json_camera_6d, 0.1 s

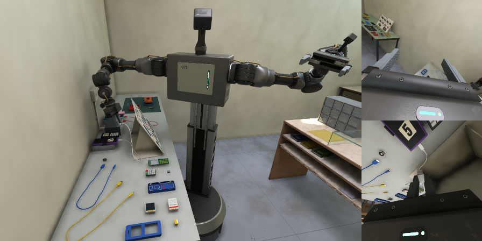R -398 17 1189, 29 90 31, 28 -39 87, 15. L 477 -183 627, -73 37 -58, -68 -48 55, 110. Base. Camera 696, 2 -91 -41
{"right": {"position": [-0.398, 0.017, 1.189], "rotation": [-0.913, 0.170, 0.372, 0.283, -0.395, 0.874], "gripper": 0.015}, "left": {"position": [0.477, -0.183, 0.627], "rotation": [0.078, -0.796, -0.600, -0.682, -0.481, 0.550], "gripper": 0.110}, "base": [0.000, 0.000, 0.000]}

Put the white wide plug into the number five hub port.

{"right": {"position": [-0.402, 0.004, 1.241], "rotation": [-0.937, 0.181, 0.300, 0.207, -0.405, 0.891], "gripper": 0.000}, "left": {"position": [0.477, -0.183, 0.627], "rotation": [0.078, -0.797, -0.600, -0.683, -0.481, 0.550], "gripper": 0.110}, "base": [0.000, 0.000, 0.000]}
